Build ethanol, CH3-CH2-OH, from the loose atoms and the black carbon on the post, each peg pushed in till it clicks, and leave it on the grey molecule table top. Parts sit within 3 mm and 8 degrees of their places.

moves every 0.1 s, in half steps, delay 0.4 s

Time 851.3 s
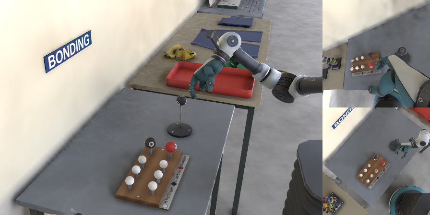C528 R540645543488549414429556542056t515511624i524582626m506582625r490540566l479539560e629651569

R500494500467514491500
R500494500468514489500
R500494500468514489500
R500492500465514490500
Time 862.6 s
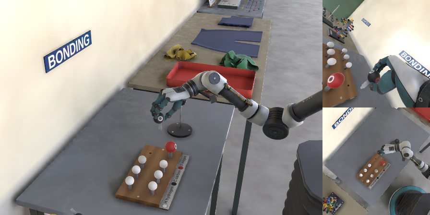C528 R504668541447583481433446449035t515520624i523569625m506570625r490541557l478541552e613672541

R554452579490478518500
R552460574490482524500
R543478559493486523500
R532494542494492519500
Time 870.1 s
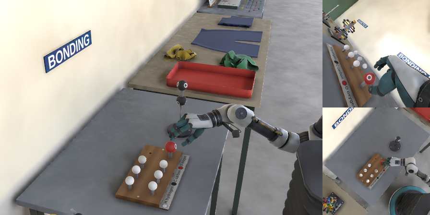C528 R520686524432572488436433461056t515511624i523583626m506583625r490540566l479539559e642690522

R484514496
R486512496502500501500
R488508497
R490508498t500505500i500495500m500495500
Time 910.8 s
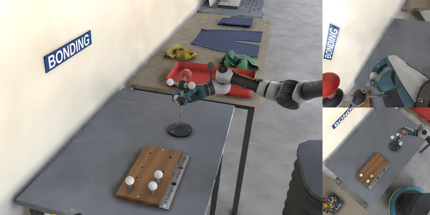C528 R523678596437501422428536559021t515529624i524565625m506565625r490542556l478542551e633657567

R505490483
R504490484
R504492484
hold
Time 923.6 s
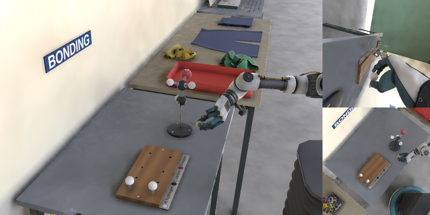C528 R544683551411545492509500400021t515527624i524564626m506564625r490543556l478542551e661650573

R505486541532488511500
R504486538532486507500
R501486535531486504500
R494486526525488502500
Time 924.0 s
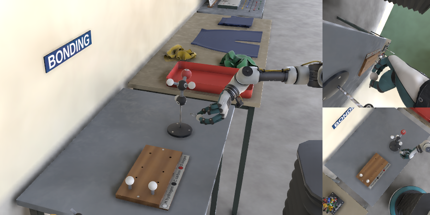C528 R545681561407535494515525404021t515527624i524564626m506564625r490543556l478542551e663641578

R490486520519492501500
hold
R499496502504500500500
R501496498
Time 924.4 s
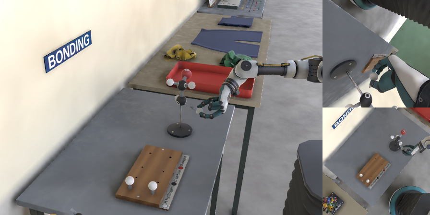C528 R545679570405532492523547415021t515527624i524564626m506564625r490543556l478542551e662636580

hold
hold
hold
R494494500499500502500
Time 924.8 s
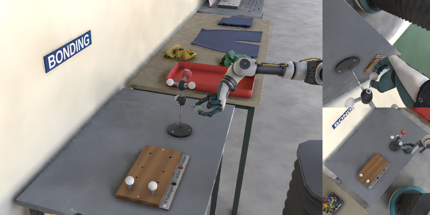C528 R544678572406532492525552419021t515527624i524564626m506564625r490543556l478542551e660638579

R487492501
R484490502
R486490503
R488492502
R489494500
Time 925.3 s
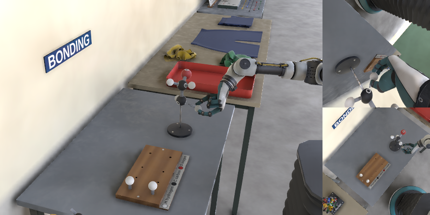C528 R544678572405532492524552418021t515527624i524564626m506564625r490543556l478542551e660639579

R494494500
hold
hold
hold
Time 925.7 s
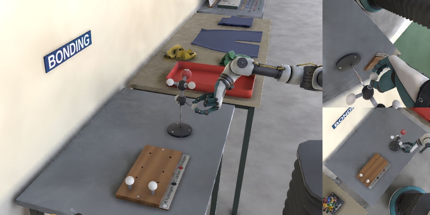C528 R540676573405531492525552418021t515527624i524564626m506564625r490543556l478542551e656645577

R496494500t503524492i498486496m500490496
R492492503t504534486i497481493m500485493
R488490504t504534486
R482488506i496480492m499484493
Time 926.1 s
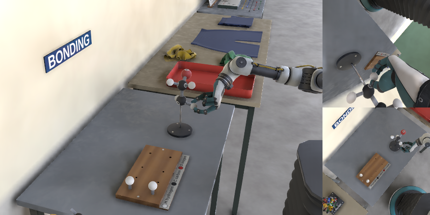C528 R540676573405531492524552418021t515527624i524564626m506564625r490543556l478542551e655646576

R476486510501502503500i495479492
R471484512t503529488i495477491m499481492
Rt503529487i495477492m499481492
R475486509
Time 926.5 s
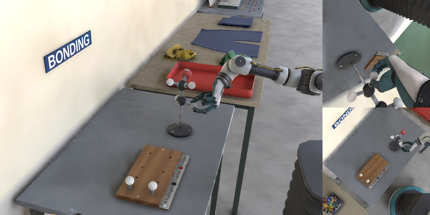C528 R539675574406532491525552418019t516531623i526566626m507566625r490543556l478542551e653648575

hold
hold
R494496500t502524490i496476493m500480493
R509502493t502520492i496477494m500482494
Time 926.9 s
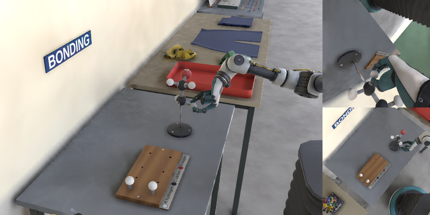C528 R538675575406533491526551418019t516535623i526569626m506569625r490543556l478542551e650650574

R508504490t502518493i496480495m500485495
Rt502519493i497486496m500489496
R503498497t502520493i498489497m500492497
Rt502519494i498490497m500493498
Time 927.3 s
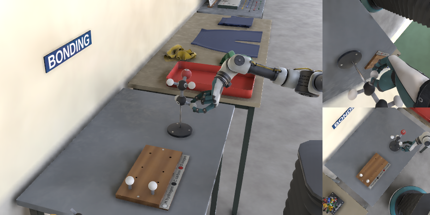C528 R539675574406532492525552418020t515532624i525567626m506567625r490543556l478542551e653647576

Rt502518494
Rt502514496i498493498m500495498
R501496498t501505499i500498499m500498499
Rt500499500i500501500m500501500
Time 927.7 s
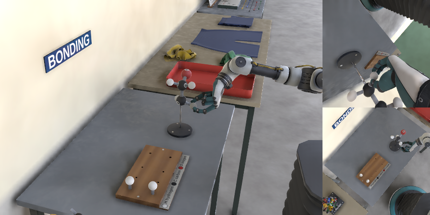C528 R539676574405531492524552418020t515530624i525565626m506565625r490543556l478542551e655646576

R501496498t500497500i500503500m500503500
Rt500495500i500505500m500505500
Rt500491500i499510499m500510499r500498503l500500503
Rt500493500i499507499m500506499r500497504l500499503
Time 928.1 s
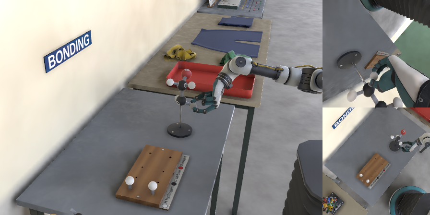C528 R539676574405531492524552418022t515529624i525566626m506566626r490543556l478542551e655646576

Ri499503500r500498506l501498506
R503496497t500499500m500499500l500499503
R518492499l500500503
R532490500496500498500r500500502l500500502
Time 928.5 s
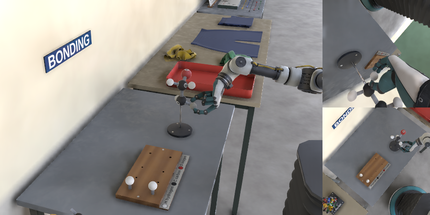C528 R539676574405531492524552418039t515520624i524575625m506575625r490541559l478541553e655646576

R538500496485504494500r500500502
R534512490473506491500r500500502
R526520485467508491500r500500502l501500501
R516524478466510488500
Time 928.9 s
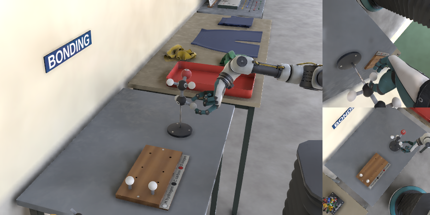C528 R541675574405531492524552418040t515519624i524575626m506574625r490540563l478540557e656643577

R509528469466512488500l500499501
R504528460466510488500
R498530452467510486500
R495530444468510484500
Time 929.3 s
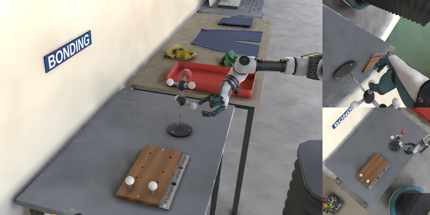C528 R548679572407536491522533408040t515519624i524575626m506574625r490540566l479540559e661633581

R490528435468510484500
R482524428468510482500
R474518422468510482500
R468512422468510482500
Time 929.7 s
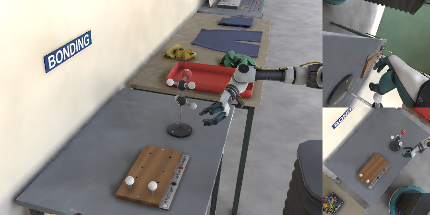C528 R548687562411543488515504401040t515519624i524575626m506574625r490540566l478539560e661645576

R460504420471512481500
R450496423471514481500
R446488428471514481500
R442482430471516481500
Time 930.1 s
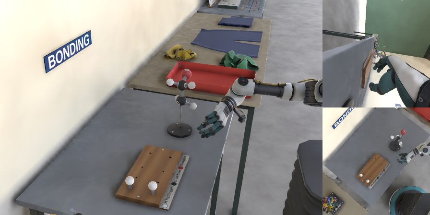C528 R544692548415551483508481402040t515519624i524575626m506574625r490540566l478539560e659657569

R438478435471516481500
R438480440471514481500
R438482440472512480500
R438482435470508479500
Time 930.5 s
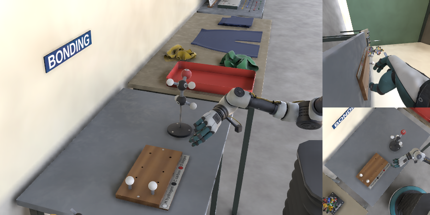C528 R532691530422559479492457410040t515519624i524575626m506574625r490540566l478539560e647677550

R440484430471504477500
R443490424473500476500
R446492417474496474500
R453496411477492473500
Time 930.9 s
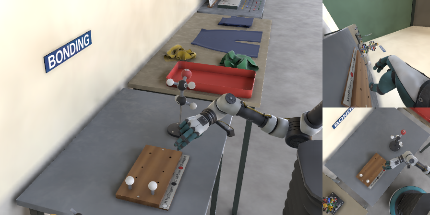C528 R520688518429565473478443421040t515519624i524575626m506574625r490540566l478539560e636683537

R461498406480486474500
R468502404481484477500
R477504419485486483500
R488506441491488490500
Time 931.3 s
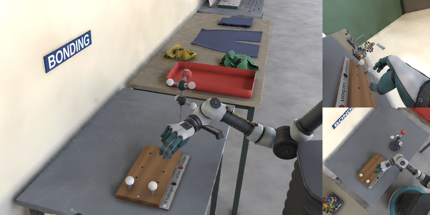C528 R508687500442570458467433433040t515519624i524575626m506574625r490540566l478539560e619684521

R496504468
hold
R503498499500500500500
hold
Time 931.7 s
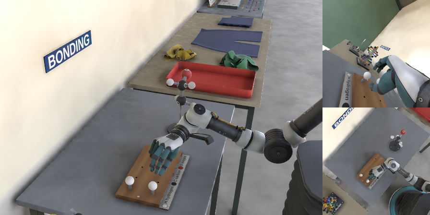C528 R502689480460572443464431438040t515519624i524575626m506574625r490540566l478539560e605678507

R501498498
R495506491
R492514484
R491516481
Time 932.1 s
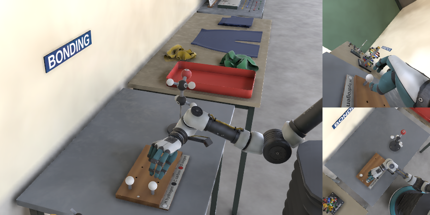C528 R502689479461572442464430438040t515519624i524575626m506574625r490540566l478539560e604678506

R492516482t500505500i500493499m500496500
R493512486
R494508489i500494500m500496500
R497502492t500504500i500496500m500496500
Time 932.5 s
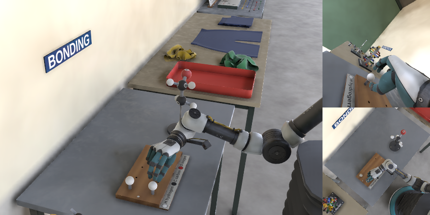C528 R500692476461572442464430438040t515519624i524575626m506574625r490540566l478539560e603677505

Rt500504500i500496500m500496500
Rt500504500i500495500m500496500
R503498499t500501500i499500500m500496500
Rt500499500m500496500
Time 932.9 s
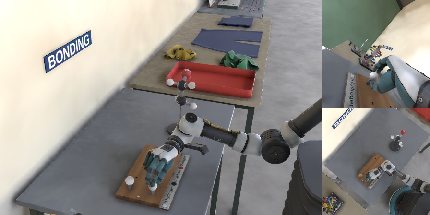C528 R499695474461572442464430438030t515524624i524568625m506570625r490540566l478539560e602676504

Rt500501500i500498500m500501500
Rt501507498i500494499m500499499r500500499l501500499
Rt501512497i499493498m500496498r500500497l501500497
hold
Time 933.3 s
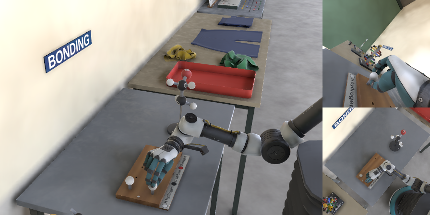C528 R499695474461572442464430438024t515526625i524566626m506565625r490540566l478539560e602676504

Rt501509498r500500497l501500497
R501496498r500500497l501501497
R501490498i499493499r500500497
R501480498t501510498r500500497l500500498
R502468496r500500497l500500498
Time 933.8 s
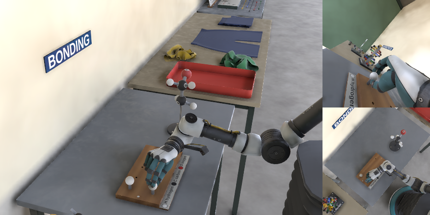C528 R499695474461572442464430438022t515528624i524565625m506565625r490540563l479539557e602676504

R501464498503500499500m500496499l500500498
R498468499510500496500t501511498i499493498r500501498l500501498
R495476502520500493500t501511497
R492484510528502490500t501512497l500501499
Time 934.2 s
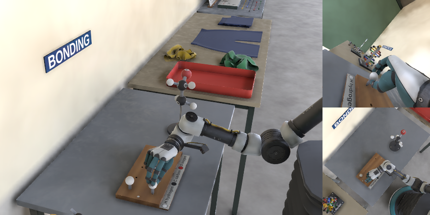C528 R499692474461572443464430438022t515528624i523565626m506564625r491540559l479539553e602676503

R487490516532504485500r499501499l500501499
R486494522533508483500
R487496527532510485500t501513496i499492497m500495498r499501499
R487496531532512485500r500502499l500501500
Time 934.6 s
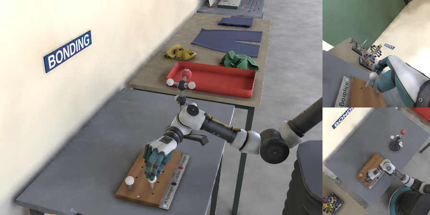C528 R498687475463579450461439431021t515528624i524565626m506564625r491541557l479540552e600675502

R487494536532514485500
R488492538532516485500
R490492539532516485500
R492492540530516484500
